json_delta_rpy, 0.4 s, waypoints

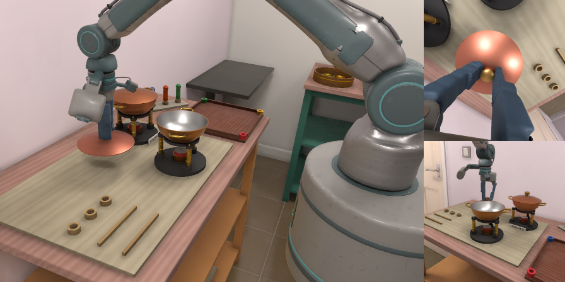R 671 170 124, 1 0 -100, -63 77 -1, 25. Camera 11 726 550, 45 -77 -46, -84 -54 8

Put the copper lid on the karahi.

{"arm": {"position": {"x": -88.9, "y": -2.3, "z": 88.6}, "rotation": {"roll": -0.1, "pitch": 0.4, "yaw": 0.0}, "grip": 0.00}}
